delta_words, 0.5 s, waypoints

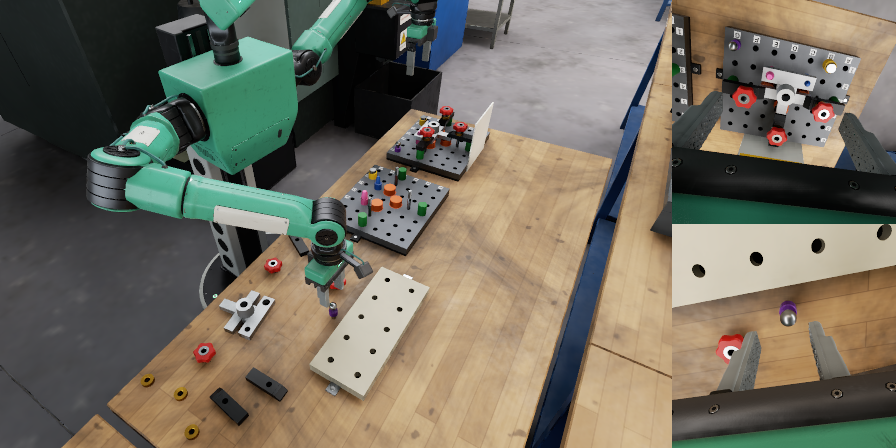R -38 740 588, 0 100 1, -55 1 -84, 46. L 231 538 1305, -1 100 0, 51 0 86, 110. Base. Camera 824, -3 67 74, 100 4 0

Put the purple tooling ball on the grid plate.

R down 7 near 8 tipaway 0 L away 1 B500500500
